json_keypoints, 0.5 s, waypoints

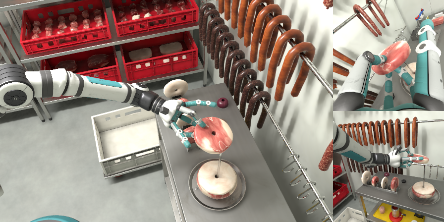R 797 -380 297, 37 -91 -18, -6 17 -98, 21, tips 0 -20 145, 100 -32 140, 10 15 144, -10 15 145, -89 -29 145. Base. Camera 350 -848 1163, 36 53 -77, 78 -62 -6
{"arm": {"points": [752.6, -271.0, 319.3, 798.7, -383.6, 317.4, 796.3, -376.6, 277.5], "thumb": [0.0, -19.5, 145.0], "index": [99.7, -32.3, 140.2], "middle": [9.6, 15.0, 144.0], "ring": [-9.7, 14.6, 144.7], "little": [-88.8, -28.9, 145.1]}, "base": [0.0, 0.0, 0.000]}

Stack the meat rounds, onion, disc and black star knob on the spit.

{"arm": {"points": [738.2, -317.0, 312.9, 789.9, -426.0, 313.1, 788.6, -423.6, 287.4], "thumb": [0.0, 4.0, 129.5], "index": [100.2, -32.4, 140.1], "middle": [6.6, -1.9, 135.0], "ring": [-4.9, -4.7, 133.8], "little": [-89.7, -28.8, 145.4]}}
